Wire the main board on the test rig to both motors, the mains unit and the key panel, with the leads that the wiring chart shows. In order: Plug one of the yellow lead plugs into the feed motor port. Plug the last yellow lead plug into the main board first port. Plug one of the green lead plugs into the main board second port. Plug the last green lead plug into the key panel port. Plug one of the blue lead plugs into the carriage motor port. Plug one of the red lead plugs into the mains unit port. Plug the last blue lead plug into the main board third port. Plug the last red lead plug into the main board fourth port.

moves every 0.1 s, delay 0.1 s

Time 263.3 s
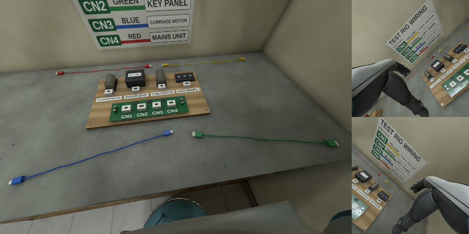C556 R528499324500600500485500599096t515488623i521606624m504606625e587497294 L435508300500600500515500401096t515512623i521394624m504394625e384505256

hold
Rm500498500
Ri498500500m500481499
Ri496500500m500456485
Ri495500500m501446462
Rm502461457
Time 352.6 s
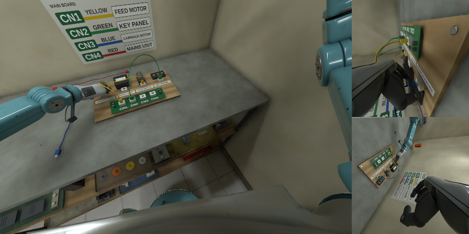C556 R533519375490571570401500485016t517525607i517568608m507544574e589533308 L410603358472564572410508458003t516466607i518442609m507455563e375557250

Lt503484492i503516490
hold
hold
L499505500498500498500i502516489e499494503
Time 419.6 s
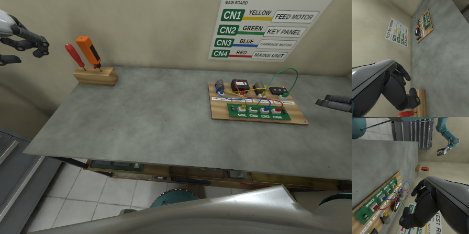C556 R608564306506568573400500508022t517521606i517573608m506544574e626534201 L414539318479593531417500444014t517474606i518433608m506456574e370537247

done
